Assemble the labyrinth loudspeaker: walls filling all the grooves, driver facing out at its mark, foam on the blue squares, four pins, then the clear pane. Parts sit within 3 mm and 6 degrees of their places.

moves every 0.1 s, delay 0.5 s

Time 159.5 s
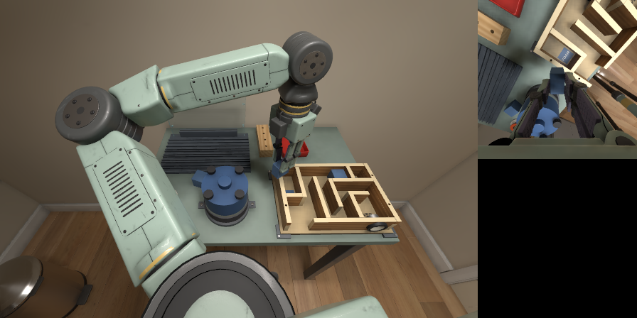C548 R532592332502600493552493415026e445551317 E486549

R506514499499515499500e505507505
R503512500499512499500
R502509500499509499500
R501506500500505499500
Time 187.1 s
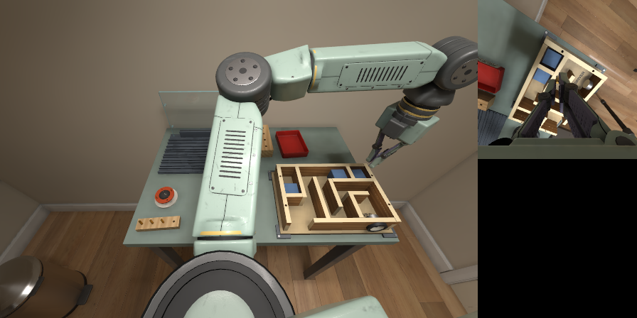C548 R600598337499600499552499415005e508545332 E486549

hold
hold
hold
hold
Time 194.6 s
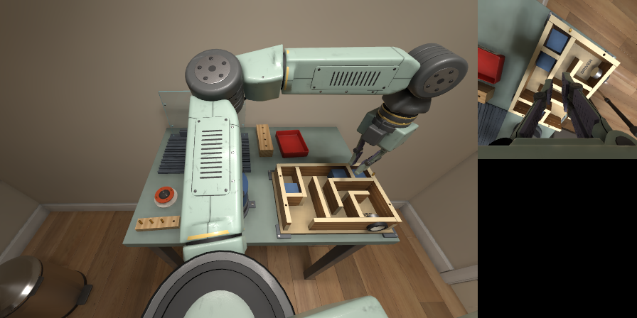C548 R572595331501600501552500415016e485541330 E486549

R441495488e446509473
R440495488e446512469
R442496488e449515466
R440497488e450516460
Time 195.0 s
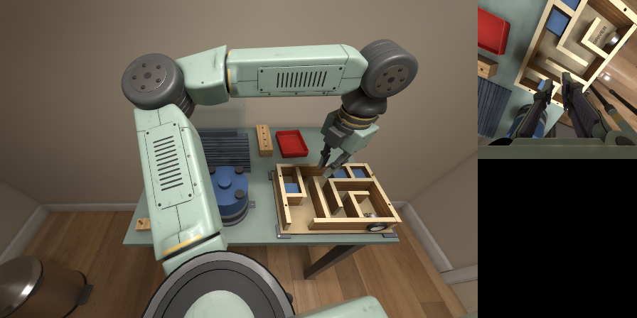C548 R552592326501600501552500415016e462543323 E486549

R440499488e451506448
R441499489e454497437
R441500488e457497430
R442502488e465499428
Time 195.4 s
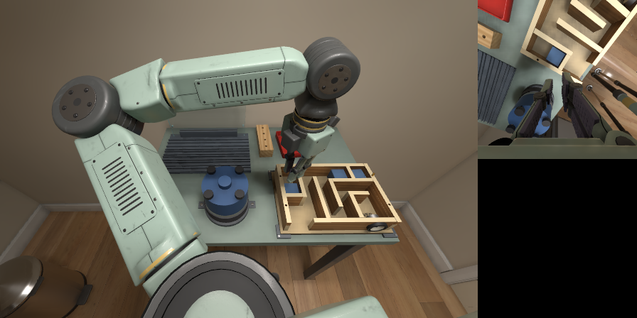C548 R528590321501600501552500415016e440548311 E486549

R440503489e471501424
R440504489e478503423
R441506489e486504425
R442509490e493502427
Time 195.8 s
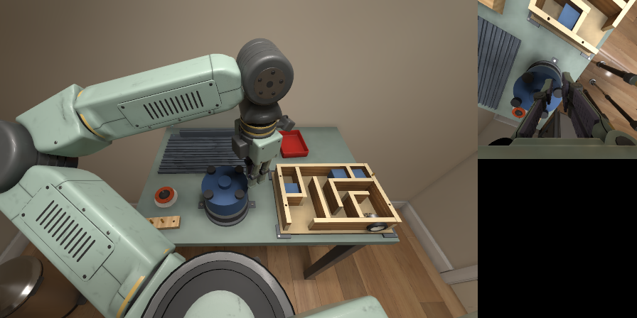C548 R501590315500600500552500415016e421549286 E486549

R442512490e499503432
R445517490e504502438
R447522491e505509449
R453531492
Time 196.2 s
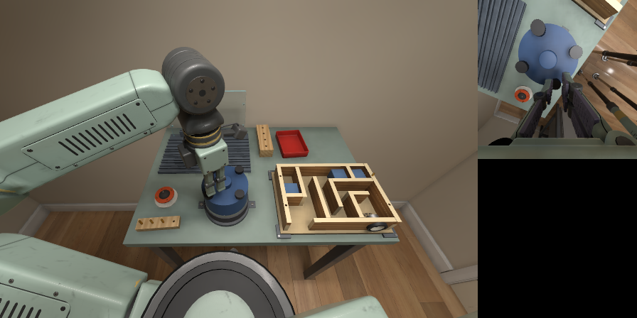C548 R480592311501600500552500415016e412551255 E486549

R462538494
R475540496
R487536498
R496526500
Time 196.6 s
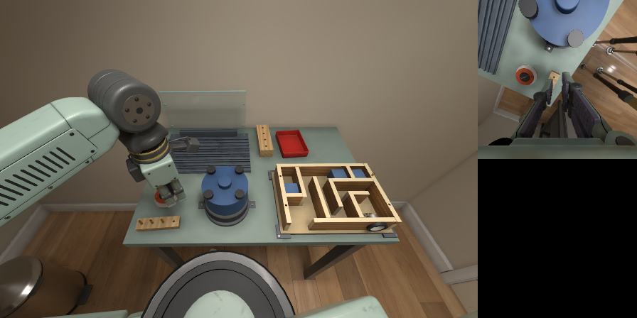C548 R457599306500600500552500415016e413553229 E486549

R499517501
hold
R500502500
hold
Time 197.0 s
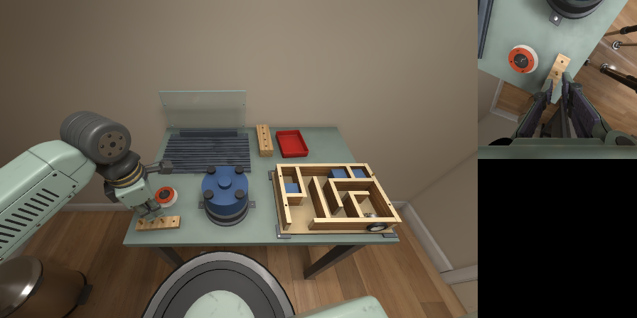C548 R446614304500600500552500415016e413564221 E486549

hold
hold
hold
hold
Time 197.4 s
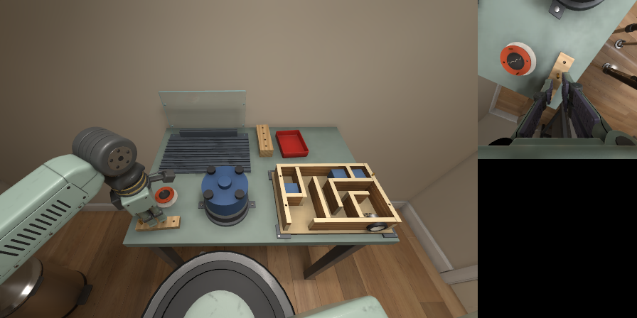C548 R445618304500600500552500415016e412566221 E486549

R500502500
R500505499
R500509499
R500511500
R500511500
R500510500
R500506500
hold
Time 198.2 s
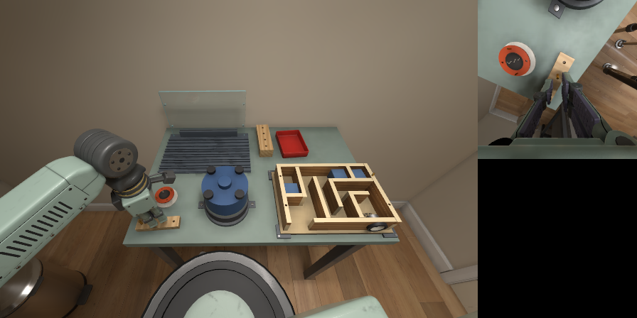C548 R446620304500600500552500415016e412567220 E486549

hold
R500500500500500500484
hold
hold
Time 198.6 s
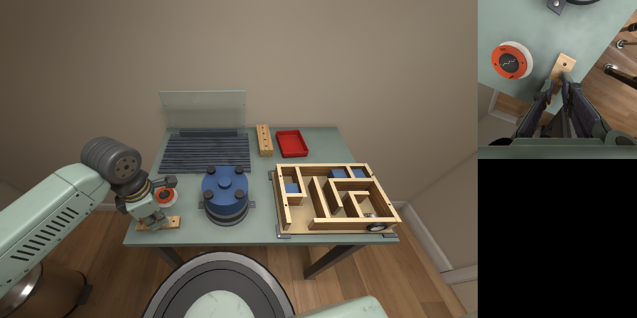C548 R446624304500600500552500415016e412569220 E486549

hold
hold
hold
hold
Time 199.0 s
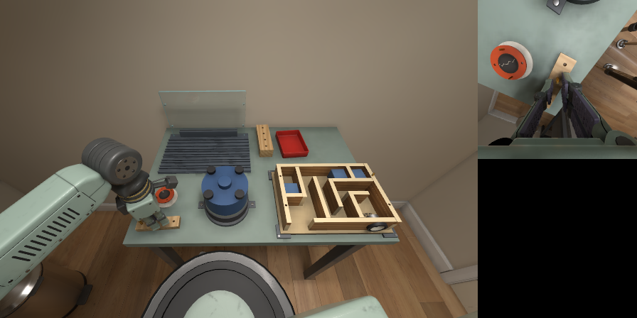C548 R446624304500600500552500415006e412569220 E486549

hold
hold
hold
R500494500
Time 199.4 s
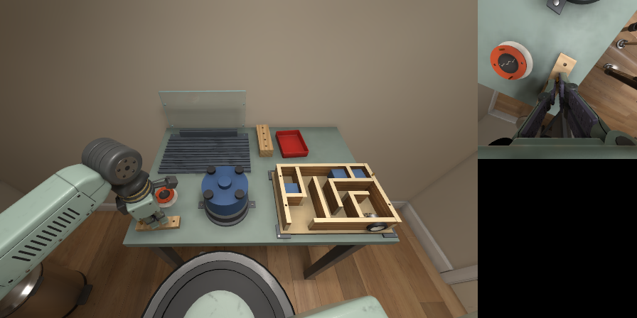C548 R446624304500600500552500415005e412569220 E486549

R500486500
R500473500
R501462501
R508456503
R518454506
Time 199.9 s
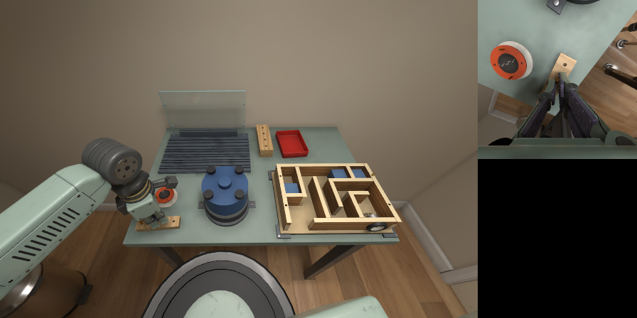C548 R446622304500600500552500415005e412569220 E486549

R529457511
R537462514
R543469516
R547475517
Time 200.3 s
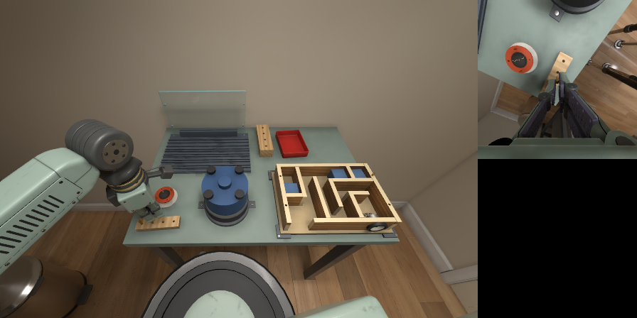C548 R448607305500600500552501415005e413561222 E486549

R551480518
R551485519e509478552
R553489520e509488561
R552494519e509500566
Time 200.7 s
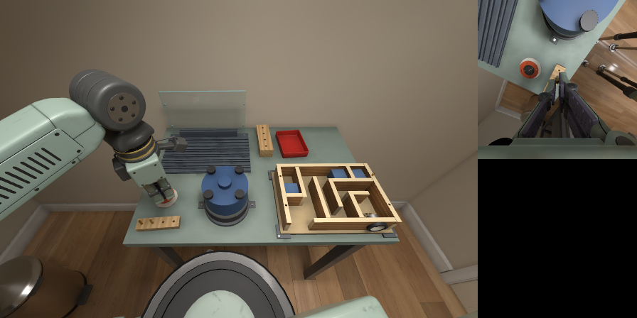C548 R460593310499600500552500415005e413548234 E486549

R554499519e515498566
R554503519e520502566
R553506520e525501562
R551509519e528508561
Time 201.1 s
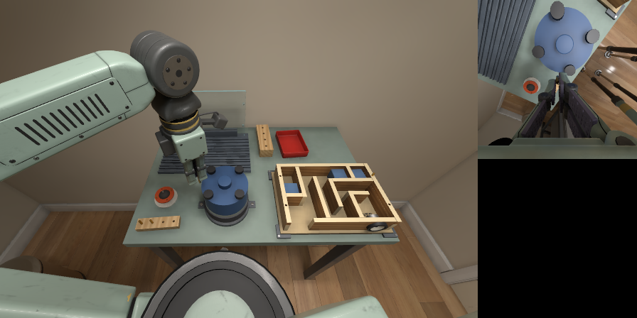C548 R481586318499600500552500415005e416538256 E486549

R550514519e531509557
R549518519e533517555
R545522518e533516547
R541526515e530512537
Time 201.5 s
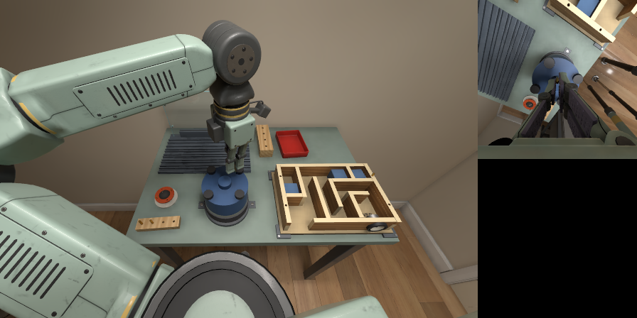C548 R505587327499600499552500415005e424538283 E486549

R530528511
R519528508
R508522504
R502515502
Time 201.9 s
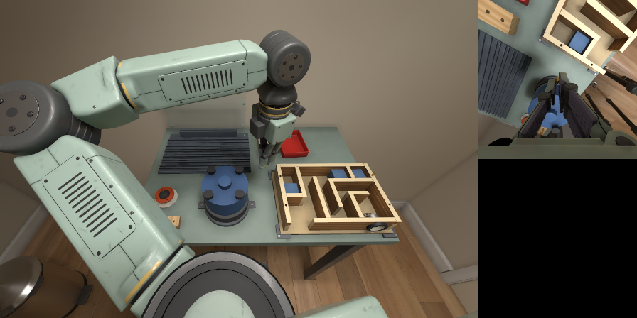C548 R525595334499600499552500415005e438543306 E486549

R500507500
hold
hold
hold
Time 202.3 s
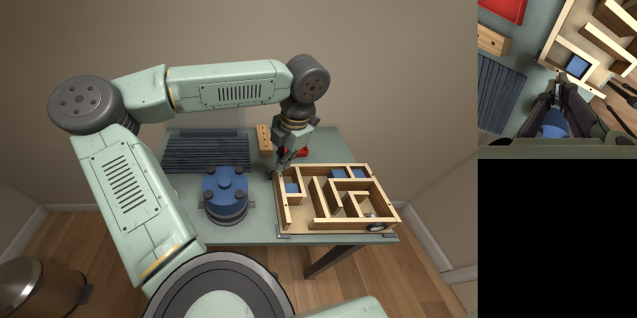C548 R532604337499600500552500415005e445546314 E486549

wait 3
R500503501
R500506501
R500507501
R500506500
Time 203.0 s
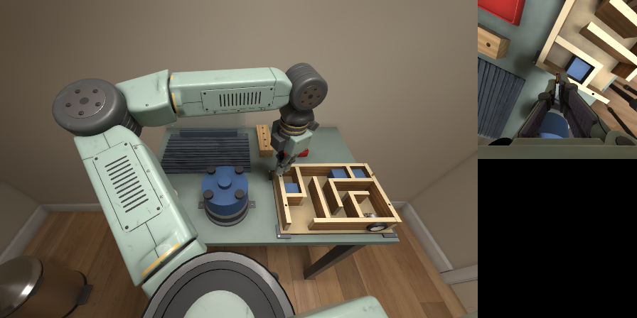C548 R532606337500600500552500415005e444547314 E486549

R500504499
R501502499
R501501499
hold
R500501500
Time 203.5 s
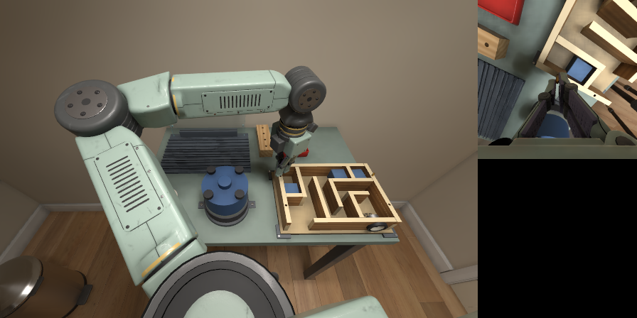C548 R532608337500600500552500415005e444548315 E486549

R500502500
R500503500
R500504500
hold
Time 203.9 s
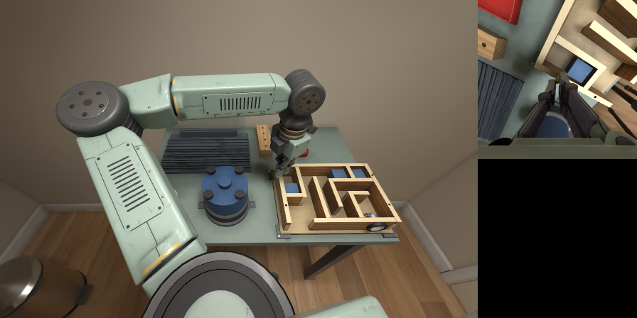C548 R532609337500600500552500415005e444548315 E486549

hold
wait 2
R499504500
R499506500
R500507500
